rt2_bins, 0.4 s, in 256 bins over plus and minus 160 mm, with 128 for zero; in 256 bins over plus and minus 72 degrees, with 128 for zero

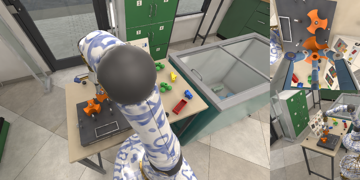R 455 138 187, 0 -1 -100, 92 -39 0, 20, tips 0 -18 145, 15 8 145, -16 9 145. Base. Head -21 51. Camera 11 124 692, 59 -22 -78, -35 -94 0

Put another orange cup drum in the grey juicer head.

0 124 124 122 128 129 125 246 128 128 128 128 128 128 128 128 128 128 128 128 128 128
